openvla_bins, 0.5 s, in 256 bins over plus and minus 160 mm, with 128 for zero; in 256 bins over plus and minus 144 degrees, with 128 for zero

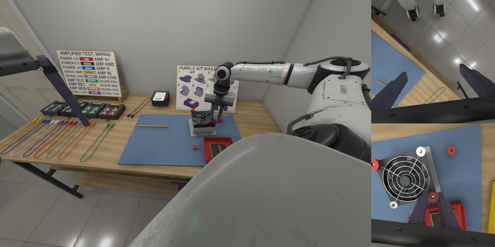R 156 -17 667, 0 73 68, 95 22 -23, 24. L -280 26 244, 0 73 68, -69 50 -53, 128. Base. Head -47 43. Camera 548, 0 -73 -68

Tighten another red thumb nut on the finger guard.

128 128 128 128 167 164 0 128 128 128 128 128 128 255 128 128 128 128 128
